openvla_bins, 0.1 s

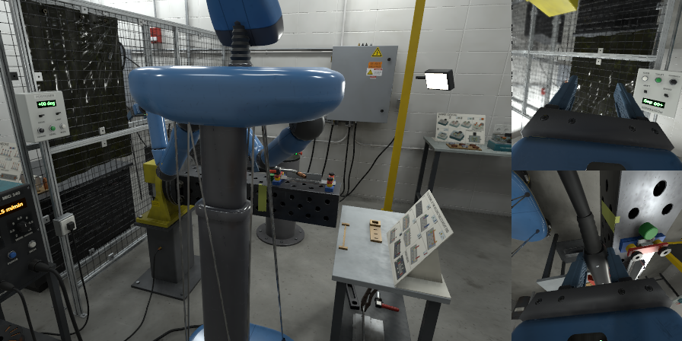R 6 -14 1679, 32 88 36, 18 -43 89, 39. L -593 -271 1541, -61 18 77, -75 20 -64, 68. Base. Camera 791, 1 -95 -31

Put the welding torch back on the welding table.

128 128 128 128 128 128 79 128 128 128 128 128 128 185 128 128 128
